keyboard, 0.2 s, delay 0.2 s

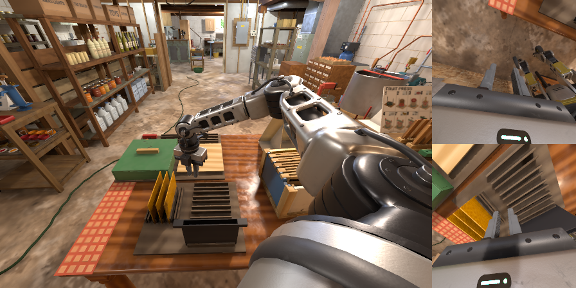R -91 455 441, 0 100 0, 94 0 -35, 18. L -398 316 33, 0 100 0, 99 0 11, 34. Base. Head -46 36. Camera 645, 0 58 81, 100 0 0

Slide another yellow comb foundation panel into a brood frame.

R> a46 f3 s10 q6
